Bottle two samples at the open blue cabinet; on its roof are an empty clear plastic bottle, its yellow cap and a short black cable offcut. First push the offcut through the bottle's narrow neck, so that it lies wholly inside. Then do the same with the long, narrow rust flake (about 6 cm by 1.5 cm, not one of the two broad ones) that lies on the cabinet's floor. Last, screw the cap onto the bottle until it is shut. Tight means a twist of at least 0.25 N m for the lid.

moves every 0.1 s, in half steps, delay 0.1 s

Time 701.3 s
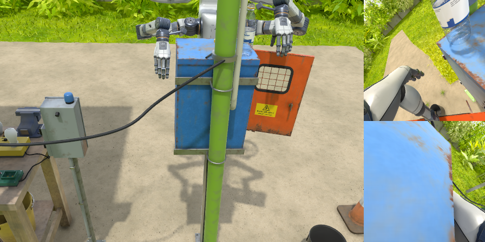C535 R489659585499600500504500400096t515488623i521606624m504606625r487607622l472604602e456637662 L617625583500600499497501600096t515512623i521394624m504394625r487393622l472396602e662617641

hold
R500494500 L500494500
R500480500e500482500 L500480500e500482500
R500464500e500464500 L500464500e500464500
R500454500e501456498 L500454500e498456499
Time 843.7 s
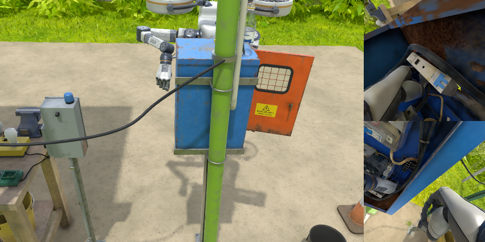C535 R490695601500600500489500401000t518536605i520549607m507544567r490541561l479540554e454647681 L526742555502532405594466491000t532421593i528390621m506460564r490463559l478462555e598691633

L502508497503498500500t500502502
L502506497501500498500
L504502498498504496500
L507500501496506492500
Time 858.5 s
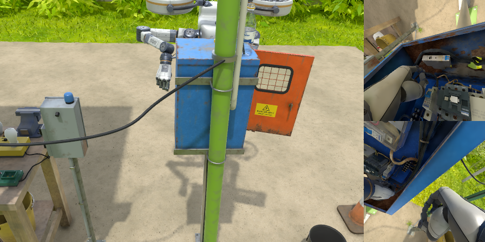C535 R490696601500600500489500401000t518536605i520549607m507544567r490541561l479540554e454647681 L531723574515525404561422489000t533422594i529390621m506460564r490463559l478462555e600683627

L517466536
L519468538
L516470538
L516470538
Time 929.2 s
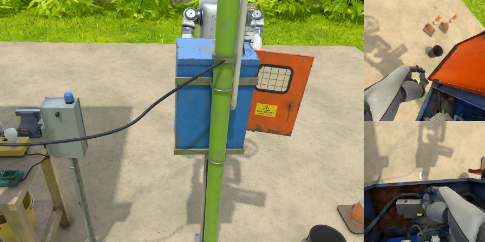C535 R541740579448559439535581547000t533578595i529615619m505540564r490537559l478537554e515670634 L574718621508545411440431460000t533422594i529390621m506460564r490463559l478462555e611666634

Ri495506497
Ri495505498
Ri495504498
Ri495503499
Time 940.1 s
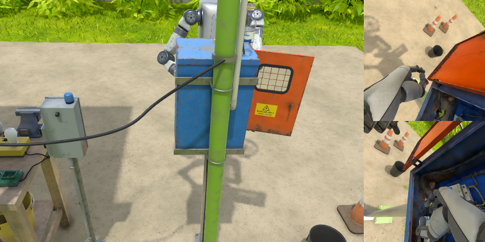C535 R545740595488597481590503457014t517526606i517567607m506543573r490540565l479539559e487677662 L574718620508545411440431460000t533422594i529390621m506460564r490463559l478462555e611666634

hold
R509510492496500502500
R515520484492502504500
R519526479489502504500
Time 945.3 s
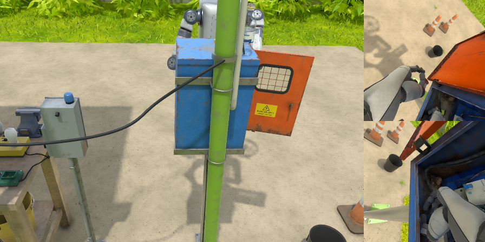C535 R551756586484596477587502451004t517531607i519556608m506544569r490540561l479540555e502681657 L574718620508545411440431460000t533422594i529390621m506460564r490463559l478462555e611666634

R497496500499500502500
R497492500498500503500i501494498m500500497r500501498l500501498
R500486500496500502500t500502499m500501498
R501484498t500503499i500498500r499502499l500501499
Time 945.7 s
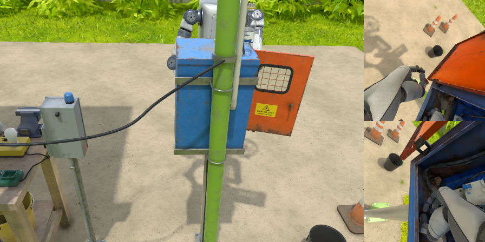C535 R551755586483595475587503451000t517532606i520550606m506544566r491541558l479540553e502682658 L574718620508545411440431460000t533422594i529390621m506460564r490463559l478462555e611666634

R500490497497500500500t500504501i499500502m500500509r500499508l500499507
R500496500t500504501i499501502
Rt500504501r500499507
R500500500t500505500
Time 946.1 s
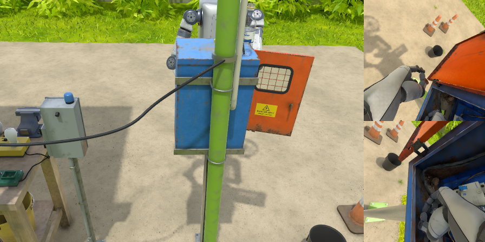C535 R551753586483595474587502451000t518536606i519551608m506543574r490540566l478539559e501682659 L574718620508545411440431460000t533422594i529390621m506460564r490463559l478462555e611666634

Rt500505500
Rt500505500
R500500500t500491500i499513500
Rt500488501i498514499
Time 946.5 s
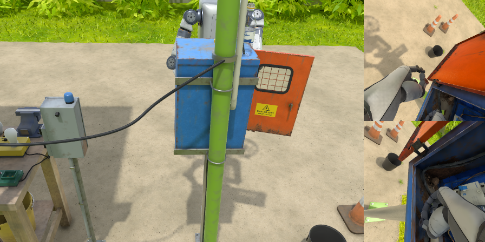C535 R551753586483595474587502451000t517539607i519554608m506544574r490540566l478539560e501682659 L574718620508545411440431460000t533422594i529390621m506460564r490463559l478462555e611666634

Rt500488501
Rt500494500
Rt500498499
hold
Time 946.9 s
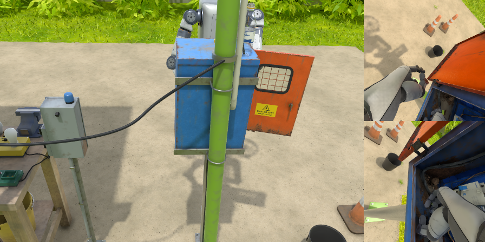C535 R551753586483595474587502451012t517528606i517566607m506544575r490540566l478539560e501682659 L574718620508545411440431460000t533422594i529390621m506460564r490463559l478462555e611666634

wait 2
R500502503504488495500
R501504506507478491500
R498506506509476489500
R498508506507480488500
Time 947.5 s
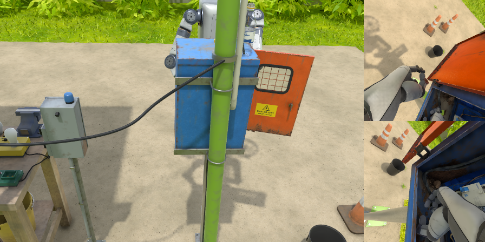C535 R551754587491597477593499463012t517528606i517566607m506544575r490540566l478539560e497678653 L574718620508545411440431460000t533422594i529390621m506460564r490463559l478462555e611666634

R498508503503488492500
R500508500
R505506497500502497500
R507504495500508497500
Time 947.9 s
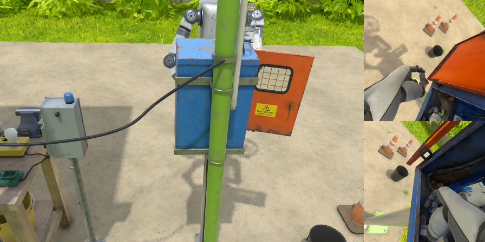C535 R551756587496597478594496467012t517528606i517566607m506544575r490540566l478539560e497677651 L574718620508545411440431460000t533422594i529390621m506460564r490463559l478462555e611666634

R507502495500510497500
R507500495500510497500
R505500497
hold
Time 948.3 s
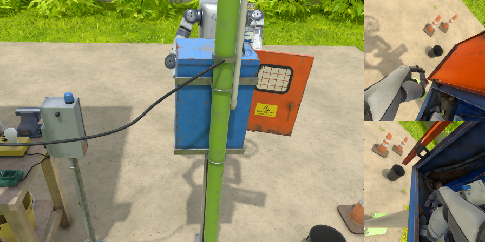C535 R553756586497597478592494461012t517528606i517566607m506544575r490540566l478539560e498678652 L574718620508545411440431460000t533422594i529390621m506460564r490463559l478462555e611666634

hold
hold
hold
hold
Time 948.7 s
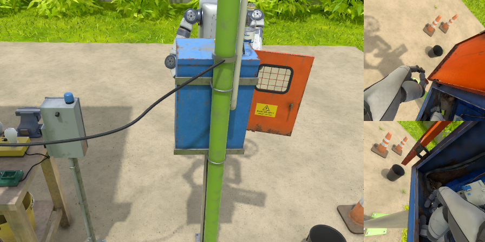C535 R553756586497597478592494461012t517528606i517566607m506544575r490540566l478539560e499678652 L574718620508545411440431460000t533422594i529390621m506460564r490463559l478462555e611666634

hold
R497498500500498500500
R494494501502496501500
R493496502500496503500
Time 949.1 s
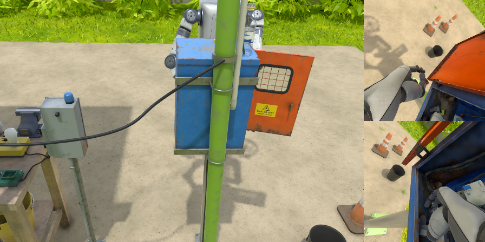C535 R552755587496598478593495463012t517528606i517566607m506544575r490540566l478539560e498678652 L574718620508545411440431460000t533422594i529390621m506460564r490463559l478462555e611666634

R492500504499494502500
R493504505
R496504502500498500500
R496508502
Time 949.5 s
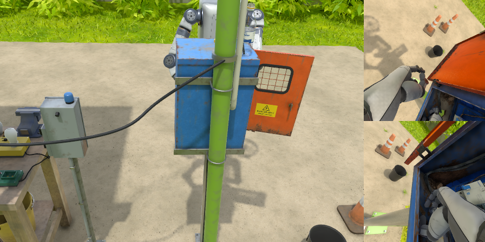C535 R550756587496597478594495465012t517528606i517566607m506544575r490540566l478539560e497677652 L574718620508545411440431460000t533422594i529390621m506460564r490463559l478462555e611666634

R499508502
hold
hold
hold
R504504498501504498500t500501501i500499500
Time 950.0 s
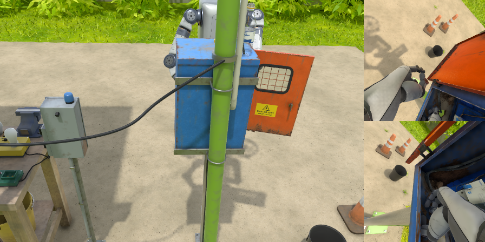C535 R550757587496597478594496465012t517528606i517566607m506544575r490540566l478539560e497677652 L574718620508545411440431460000t533422594i529390621m506460564r490463559l478462555e611666634

R508504496501508498500t500503500i500497499m500500497r500500498l501500498
R510504497498510499500i501496499r500500497
R510504497498512499500t501504499m500500497r500500497l501500497
R510504497500512500500i500498499m500500497r500500497
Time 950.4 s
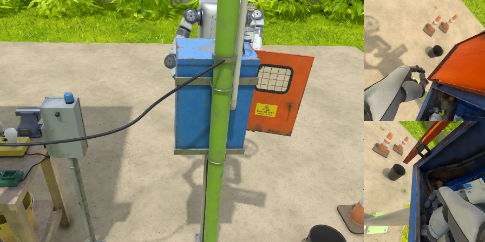C535 R551757587495597478591495459009t517530605i518563607m506544572r490540564l479539558e498678653 L574718620508545411440431460000t533422594i529390621m506460564r490463559l478462555e611666634

R510504497500510500500t501503500i500498500m500500497r500500497l500500498
R506502499t501499502i500502501m500500502r500500502l500500502
Rm500499504r500500502l500500502
Rt501498502
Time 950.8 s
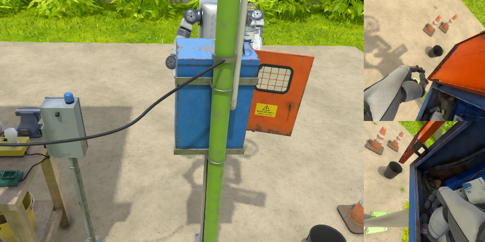C535 R552757586494597478589495455007t517531605i518562607m507544571r490540563l479539557e500679653 L574718620508545411440431460000t533422594i529390621m506460564r490463559l478462555e611666634

Rt501498502m500500502r500500502l500500502
hold
R500506503500500497500i499500500
R499506502498500496500t500498502
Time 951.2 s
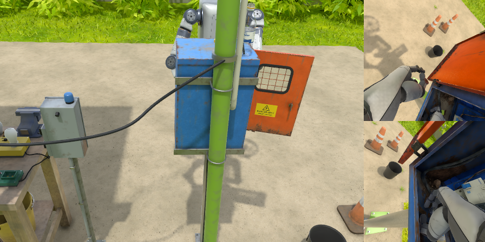C535 R553757586496597477589493455008t517530606i518564607m507543574r490540566l479539560e500679653 L574718620508545411440431460000t533422594i529390621m506460564r490463559l478462555e611666634

Rt501498502
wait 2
Rt500504501i501495501
hold
Rt500504500i501495500
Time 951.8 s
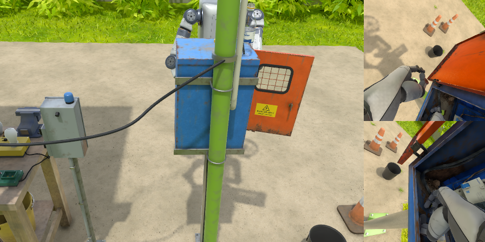C535 R552757586496597477589493455006t518531606i518562608m507543574r490540566l479539560e499679654 L574718620508545411440431460000t533422594i529390621m506460564r490463559l478462555e611666634

Ri500494499
hold
Rt500499501i500499500
Rt500501499i500498498m500500499r500500499l500500499
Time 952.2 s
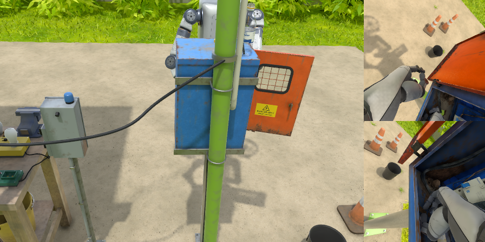C535 R552757586496597477589493455003t517533606i518558608m507543574r490540566l479539560e499679654 L574718620508545411440431460000t533422594i529390621m506460564r490463559l478462555e611666634

Rt501502499i501497498m500500497r500500497l500500497
Rl501500497
Rt501503499i501495498m500500497r500500497
Rt500503499m500500497r500500497l501501498
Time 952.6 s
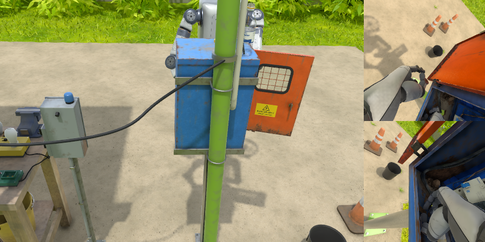C535 R552757586496597477589493455003t518533606i519558608m507543571r490540563l479539557e499679654 L574718620508545411440431460000t533422594i529390621m506460564r490463559l478462555e611666634

Rm500500497l500500498
Rm500500497r500500497l500500498
R502504501m500500497l500500498
R502502501
R502498501m500501498r500501499l500501498
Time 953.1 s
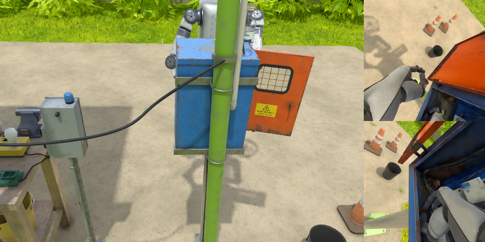C535 R552757586496597477589493455002t517534606i518558608m507543567r490540559l479540554e499679654 L574718620508545411440431460000t533422594i529390621m506460564r490463559l478462555e611666634

R500494500
R500490500t500501499i500496498r499502499
R500486500i500497498m500500501r499501500l500500501
R498488499t500501500i500499500m500500502r500501501
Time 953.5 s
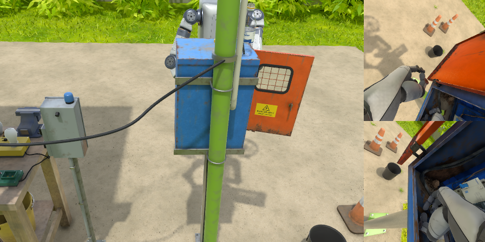C535 R553754586496597477589493455000t517535605i519555606m507544565r490541558l478541553e498679654 L574718620508545411440431460000t533422594i529390621m506460564r490463559l478462555e611666634

hold
Rt500504501i500497501m500499508r500499507l501498506
Rt500504501i500497501
Rt500504501i500497501
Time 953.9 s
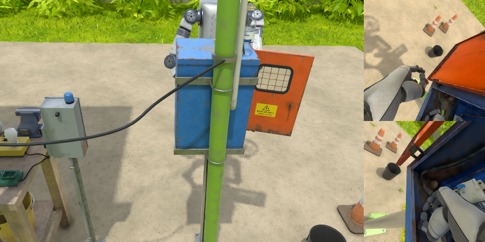C535 R552754586496597477589493455000t518538606i519553608m507543572r490540564l479539558e498679654 L574718620508545411440431460000t533422594i529390621m506460564r490463559l478462555e611666634

Rt500504500r500500502l500500502
Rt500504500
Rt500500499i500498499
Rt501502499i501496498m500501498r500500498l500501498
Rm500500497r500500497
Rt500502499i500498498r500500498
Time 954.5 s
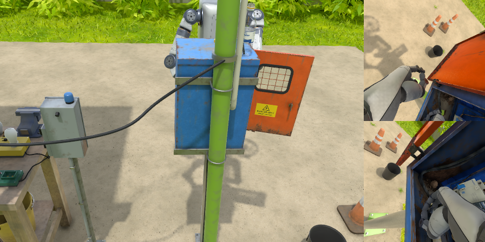C535 R552754586496597477589493455000t518540606i519551608m507543572r490540564l478540558e498679654 L574718620508545411440431460000t533422594i529390621m506460564r490463559l478462555e611666634

Rt500497500i499504500m499500500l501500500
Rt500492500i499511500m499500502r500500502l500500501
Rt500490500i498513500
Ri499510500m500500502r500500502l500500501
hold
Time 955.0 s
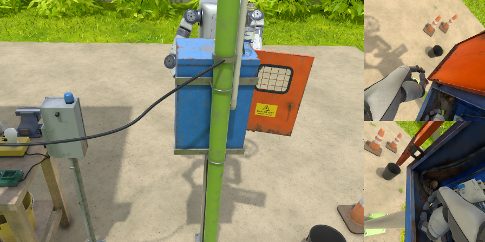C535 R552754586496597477589493455008t518531606i518563608m506543573r490540565l478539559e498679654 L574718620508545411440431460000t533422594i529390621m506460564r490463559l478462555e611666634

hold
Rt500499500
Rl500500501
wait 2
R502504501504504501500
R502508504509510502500
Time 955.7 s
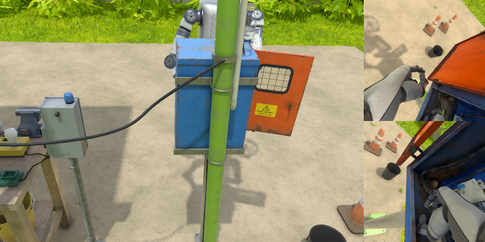C535 R552754586495597478588494454010t518529606i518565608m506543574r490540566l478539560e498679654 L574718620508545411440431460000t533422594i529390621m506460564r490463559l478462555e611666634

R500510503510508500500
R500512503507504498500
R499510502504504498500
R499510502504502498500
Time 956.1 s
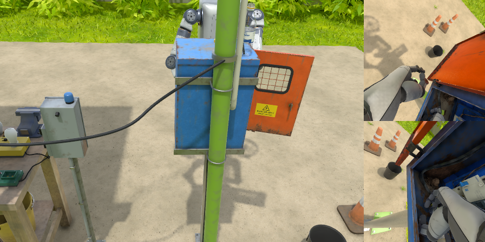C535 R552756587495598483586496449010t518529606i518565608m506543574r490540566l478539560e500680654 L574718620508545411440431460000t533422594i529390621m506460564r490463559l478462555e611666634

hold
R500504500
hold
Rt500500501
Rt500501501
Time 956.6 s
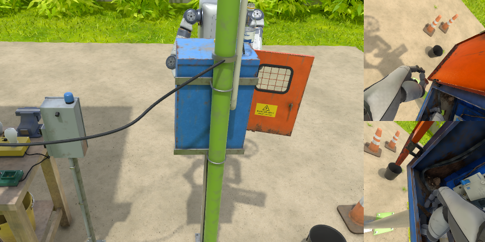C535 R552757587496599485586496449010t518529606i518565608m506543574r490540566l478539560e500679653 L574718620508545411440431460000t533422594i529390621m506460564r490463559l478462555e611666634

R503504500t500502500i500497499r500500499l501500499
R503504500502500501500t500504499i500496498m500500497r500500497l501500497
R504506498
R504504498i500497499m500500497r500500497
Rm500500497r500500497l500500498
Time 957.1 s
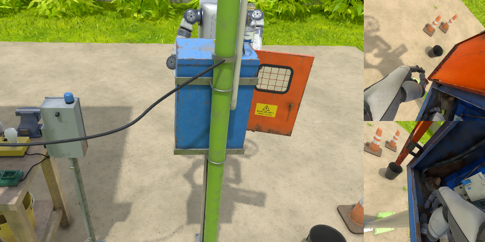C535 R552757586495599486586497449005t517532604i518561606m506543571r490540563l479539557e501679653 L574718620508545411440431460000t533422594i529390621m506460564r490463559l478462555e611666634

Rt500502500m500500497l500500498
Ri500499500m500500497r500500497l500500498
Rt500498502i499502502m500499504r500500505l500500502
Rm500499504
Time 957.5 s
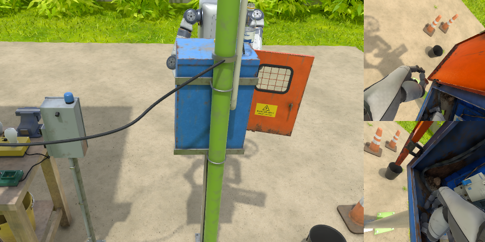C535 R553757586495599486586497449003t517534604i518560606m506543568r490540561l479539555e501679653 L574718620508545411440431460000t533422594i529390621m506460564r490463559l478462555e611666634

Rt500497503r500501504
Rt500503502i500496501m500501503r500500502l500500503
hold
hold
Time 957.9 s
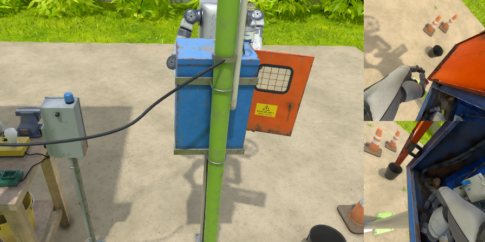C535 R553757586495599485586497449002t517534606i518559608m506543573r490540566l479539559e501679653 L574718620508545411440431460000t533422594i529390621m506460564r490463559l478462555e611666634

Rt501503500i501495500
Rt501501499i501498499r500500499l500500499
Rt501503497i501496497m500500497r500500497l500500497
Rt501504497l501500497
Rt500505498i500495498m500500497r500500497
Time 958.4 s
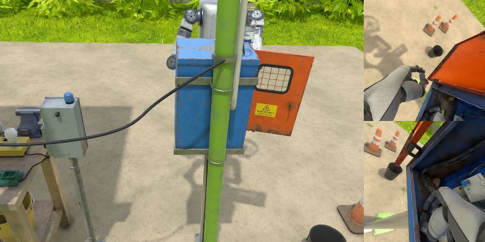C535 R553757586495599485586497449002t518534606i519558607m506543572r490540564l478539558e501679653 L574718620508545411440431460000t533422594i529390621m506460564r490463559l478462555e611666634

Rm500500497r500500497l501501498
Rm500500497l501500498
Ri501495498m500500497r500500497l500500498
R499506502503500500500t501506497i501494497m500500497r500500497l500500498
